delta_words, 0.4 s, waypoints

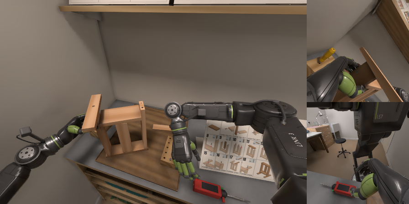R 162 469 215, 56 79 -25, -37 -2 -93, 53, tips 15 13 124, 20 80 125, 4 81 125, -13 81 121, -28 83 109. L -243 387 363, 97 0 22, 22 1 -97, 53, tips 15 -14 124, 21 -82 125, 3 -82 125, -12 -83 122, -27 -77 109. Base. Head -13 38. Camera 640, 0 61 79, 100 0 0

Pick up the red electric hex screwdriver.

R right 85 down 83 near 28 tipnear 5 ccw 10 tipright 6 open 1t500500500i500501499m500500500r500500500l500500500 L right 0 tipaway 0 close 15t504448479i499530493m501518496r501508499l500500500 B500500500
